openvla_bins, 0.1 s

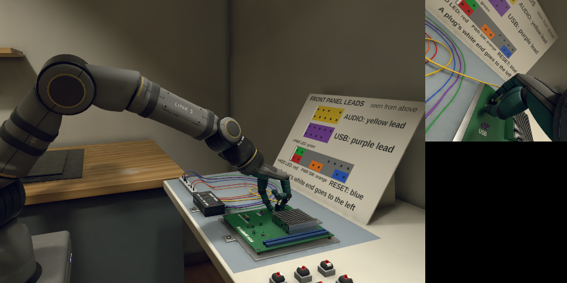R 147 148 764, 13 97 21, 98 -16 14, 7, tips 13 26 104, 13 54 105, 5 37 64. Base. Camera 1108, -2 -98 -20

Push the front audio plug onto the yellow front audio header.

127 122 130 128 128 128 26 128 128 128 128 128 129 128 128 128 128 128 128
